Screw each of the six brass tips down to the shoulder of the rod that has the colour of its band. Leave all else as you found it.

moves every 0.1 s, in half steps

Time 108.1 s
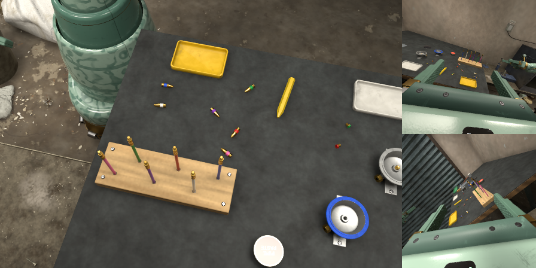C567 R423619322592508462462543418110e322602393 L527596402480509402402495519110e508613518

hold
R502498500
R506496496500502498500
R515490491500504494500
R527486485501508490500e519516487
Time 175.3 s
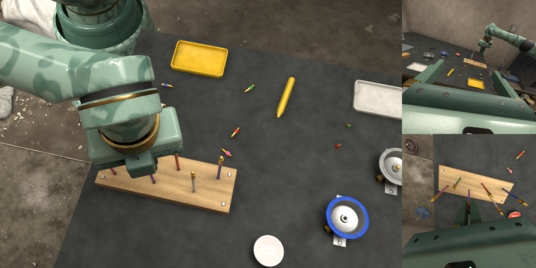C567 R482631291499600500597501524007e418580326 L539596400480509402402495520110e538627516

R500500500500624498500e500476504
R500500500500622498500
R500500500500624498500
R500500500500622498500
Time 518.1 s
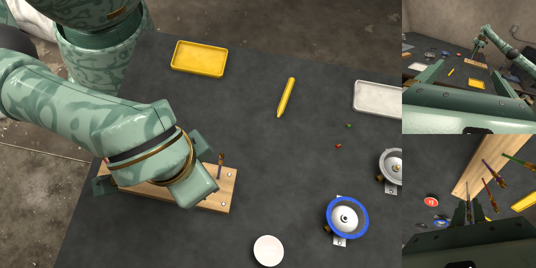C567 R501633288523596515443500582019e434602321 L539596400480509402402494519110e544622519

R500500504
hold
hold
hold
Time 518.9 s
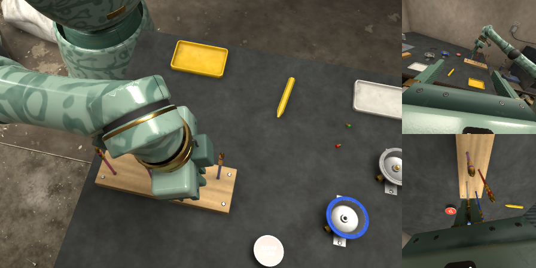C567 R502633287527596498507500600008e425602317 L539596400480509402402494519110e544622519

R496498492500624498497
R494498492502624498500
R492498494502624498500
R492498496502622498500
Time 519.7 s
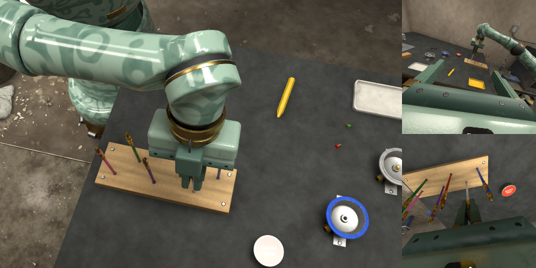C567 R498633284491596473596501471007e435591326 L539596400480509402402494519110e544622519

R496498504500574498500
hold
R500498502500504498500
hold
hold
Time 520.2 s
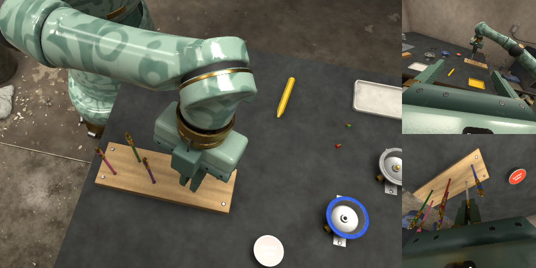C567 R498633285486596476587501451007e442592331 L539596400480509402402494519110e544622519

R504500500500450498507e457484476
R508500498500400498500
R510498501500376498500
R510496503500374500500
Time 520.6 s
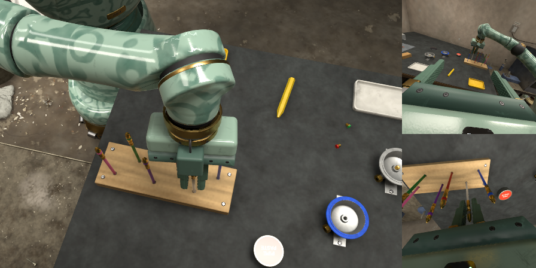C567 R499633285501596472600500505014e431590324 L539596400480509402402494519110e544622519

R510496505500376500500
R508498504500378500500
R506500506500376500500
R504500508498376500500
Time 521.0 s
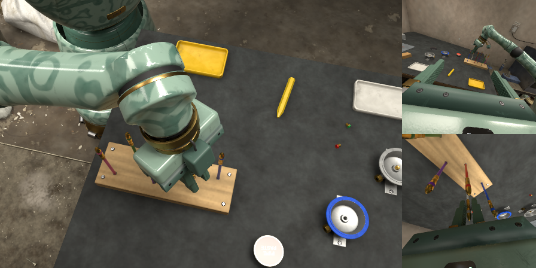C567 R501632285522596484558500581014e423598317 L539596400480509402402494519110e544622519

R503500510498376500500
R501500510498378502500
R499500512500378502500
R497500512500384500500
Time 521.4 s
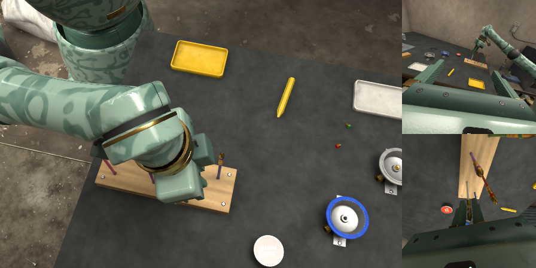C567 R502632287526596508474499596014e428603319 L539596400480509402402494519110e544622519

R496500508500424500500
R498500504498470500500
hold
hold
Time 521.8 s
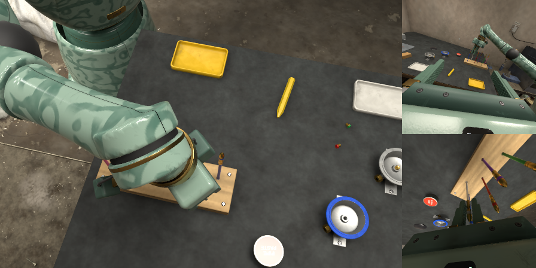C567 R501633288523596516443500582014e434602322 L539596400480509402402494519110e544622519

hold
hold
R498496500
hold
hold
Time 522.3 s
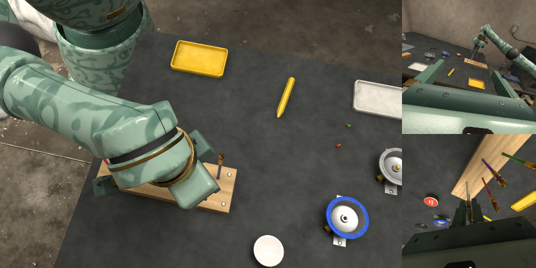C567 R501633288523596516443500582014e434602322 L539596400480509402402494519110e544622519

hold
R502498498500550500495
R504496494500598500500e438500468
R499498490500622500497
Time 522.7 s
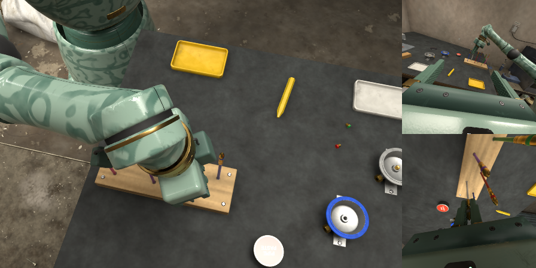C567 R502632288526596507473500596008e428603319 L539596400480509402402494519110e544622519

R498498492500626498500
R496498492502624498500
R494498494502624498500
R492500496500624498500
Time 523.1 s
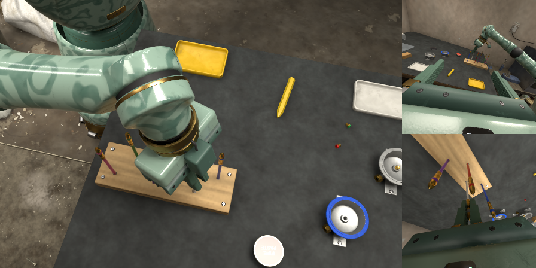C567 R501632285520596482568500574007e423598318 L539596400480509402402494519110e544622519

R490500497500624498500
R490500499502624498500
R490500501502624498500e558468541
R490500503500624498500
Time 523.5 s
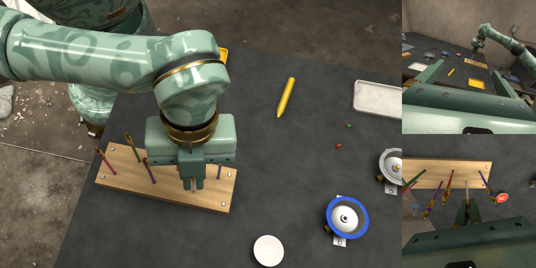C567 R499632284501596473600500504007e432591324 L539596400480509402402494519110e544622519

R492500506500616498500
R496500506500574498500
hold
hold
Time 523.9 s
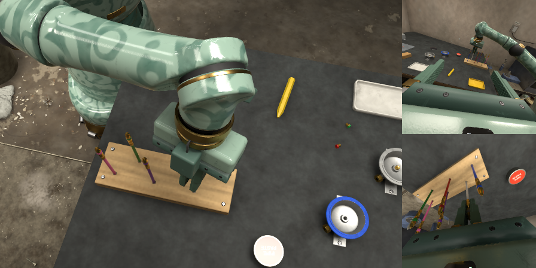C567 R498632285486596476587500451007e442591331 L539596400480509402402494519110e544622519

hold
R504500502500450500507
R508500500500402500500
R510498499498378498500
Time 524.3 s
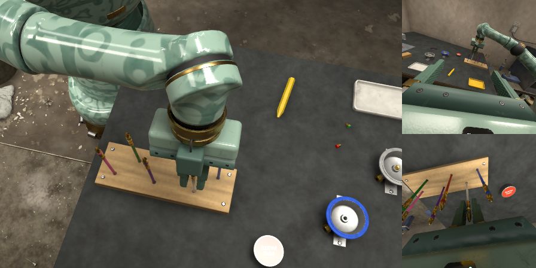C567 R499633285494596473598501482014e435590327 L539596400480509402402494519110e544622519

R510498501498374498500
R510498505500374500500e448528463
R508498506500376502500e461530474
R506498506500376500500
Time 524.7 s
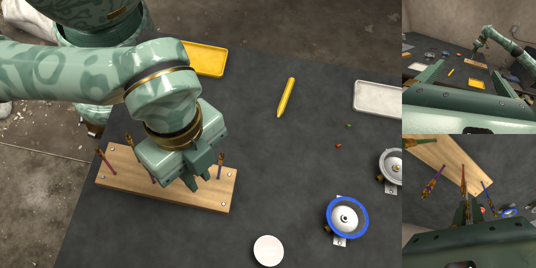C567 R501632286520596482567500574014e424595319 L539596400480509402402494519110e544622519

R504498508500378500500
R502500508498378500500
R501500510498376500500
R499500512498376502500
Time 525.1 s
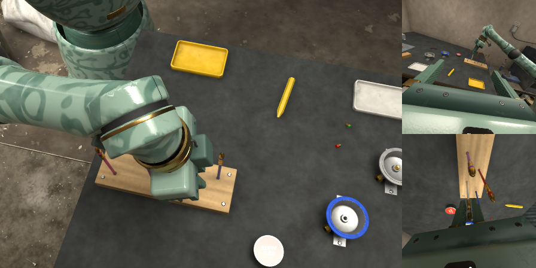C567 R502632287527596505484500599014e425602317 L539596400480509402402494519110e544622519

R497500512498382502500
R498500508500426500500
R498500504500472500500
hold
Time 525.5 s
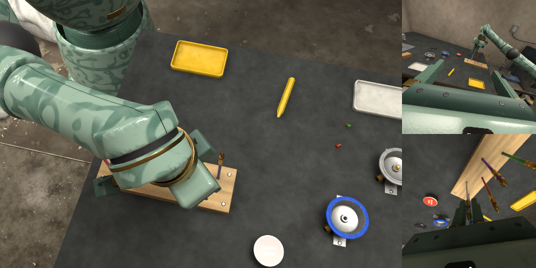C567 R501633288523596517443499582014e434602322 L539596400480509402402494519110e544622519

hold
R502498496498550500495
R504498492498600500500
R499498490500622500497e441490475
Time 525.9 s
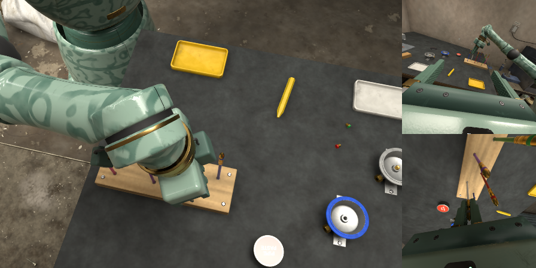C567 R502633287527596503485501599008e428603319 L539596400480509402402494519110e544622519

R498498492502624498500e459474488
R496498492500624498500
R494498494500624498500
R492498496502624498500
